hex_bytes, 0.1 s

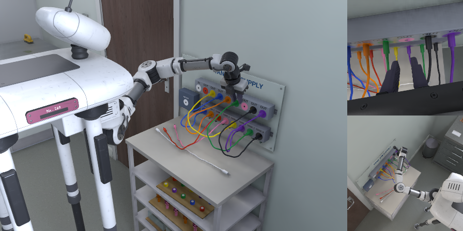R 288 610 1294, 29 90 31, 74 -1 -67, 22. Base. Camera 924, 0 47 88, 100 0 0

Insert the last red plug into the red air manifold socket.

7C46D37DB843813767CCD800800800
